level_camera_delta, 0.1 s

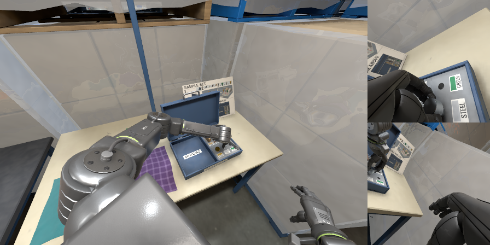R 373 488 107, 17 92 35, 37 -39 84, 81, tips 13 -10 103, 18 89 104, 3 90 105, -11 90 102, -24 88 86. L 244 606 434, 0 100 -1, -57 -1 -82, 19, tips 13 -22 104, 20 -55 105, 5 -54 105, -8 -36 47, -18 -35 43. Base. Head 43 44. Camera 1491, 0 70 72, 100 0 0

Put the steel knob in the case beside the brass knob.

R500500500t500500500r500500500l500500500 L501507500500500500485t500488497i499506498m500507497r500500500l500500500 B500500500
